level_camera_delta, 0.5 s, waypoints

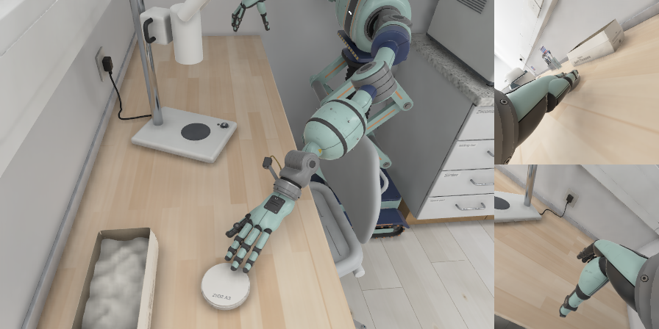R 26 469 1304, 0 100 0, -100 0 -10, 96, tips 15 -12 123, 21 106 124, 4 106 125, -13 107 122. L 33 671 485, -18 95 -25, 54 31 79, 29, tips 55 -104 74, 27 -143 97, 4 -153 102, -18 -143 101. Camera 1511, 1 66 75, 100 -2 0

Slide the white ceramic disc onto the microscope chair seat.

R500500500 L500505499500500500501t500500500i500500500m500499498r500498496
